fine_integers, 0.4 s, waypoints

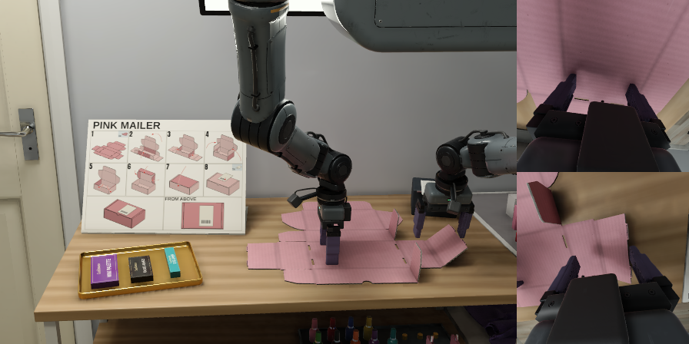R 432 -194 62, 26 1 -97, -3 -100 -2, 94. L 444 63 15, 0 0 -100, -100 2 0, 94. Base. Camera -871 299 655, 95 -5 -32, -5 -100 0
43233,-19395,6202,-31008,474,-4041,9400,44352,6326,1481,-21973,22442,5,9380,0,0,0

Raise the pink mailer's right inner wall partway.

43227,-20744,6967,-29407,638,-3908,9360,44022,6321,703,-22025,22415,-73,9351,0,-7,1
